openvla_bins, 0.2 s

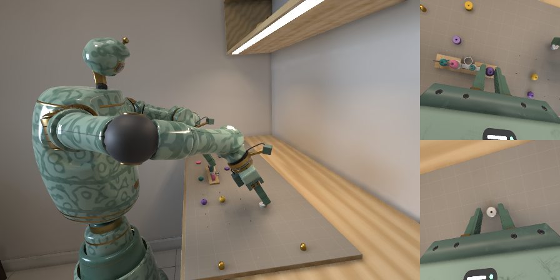R 162 171 670, 54 80 26, 10 25 -96, 36. L 7 85 850, 55 79 26, 10 25 -96, 19. Base. Camera 391, -8 -96 -25

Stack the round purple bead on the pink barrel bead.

129 135 130 128 128 128 83 130 146 133 128 128 128 31 128 128 128
